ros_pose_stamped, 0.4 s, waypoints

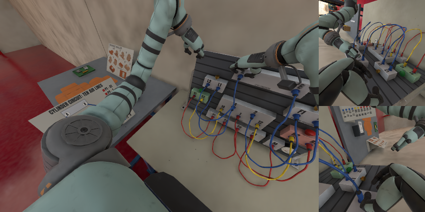R 573 59 388, 57 3 -82, 0 100 3, 11, tips 15 22 91, 14 55 91, 6 36 62. L 543 247 426, 57 14 -81, -1 99 17, 12, tips 14 -22 91, 14 -57 92, 6 -36 62. Base. Head 40 43. Camera 98 54 619, 50 46 -73, 64 -77 -5
right_pose: {position: {x: 0.5728, y: 0.0587, z: 0.3875}, orientation: {x: 0.005, y: 0.954, z: 0.015, w: 0.298}}
right_gripper: {position: 0.0110}
right_thumb: {thumb_x: 0.0149, thumb_y: 0.0222, thumb_z: 0.0909}
right_index: {index_x: 0.0145, index_y: 0.0554, index_z: 0.0911}
right_middle: {middle_x: 0.0057, middle_y: 0.0362, middle_z: 0.0619}
left_pose: {position: {x: 0.5430, y: 0.2467, z: 0.4257}, orientation: {x: 0.022, y: 0.951, z: 0.082, w: 0.299}}
left_gripper: {position: 0.0122}
left_thumb: {thumb_x: 0.0139, thumb_y: -0.0219, thumb_z: 0.0905}
left_index: {index_x: 0.0143, index_y: -0.0570, index_z: 0.0918}
left_middle: {middle_x: 0.0055, middle_y: -0.0363, middle_z: 0.0624}
base: {forward: 0.0000, left: 0.0000, turn_left: 0.000}
head: {pan: 0.697, tilt: 0.759}

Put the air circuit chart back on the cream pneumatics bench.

right_pose: {position: {x: 0.5281, y: 0.0483, z: 0.4038}, orientation: {x: 0.035, y: 0.953, z: 0.001, w: 0.302}}
right_gripper: {position: 0.0128}
right_thumb: {thumb_x: 0.0139, thumb_y: 0.0212, thumb_z: 0.0909}
right_index: {index_x: 0.0145, index_y: 0.0573, index_z: 0.0921}
right_middle: {middle_x: 0.0057, middle_y: 0.0365, middle_z: 0.0617}
left_pose: {position: {x: 0.5119, y: 0.2465, z: 0.4379}, orientation: {x: -0.042, y: 0.950, z: 0.095, w: 0.293}}
left_thumb: {thumb_x: 0.0140, thumb_y: -0.0217, thumb_z: 0.0905}
left_index: {index_x: 0.0143, index_y: -0.0571, index_z: 0.0918}
left_middle: {middle_x: 0.0055, middle_y: -0.0363, middle_z: 0.0625}
head: {pan: 0.695, tilt: 0.758}
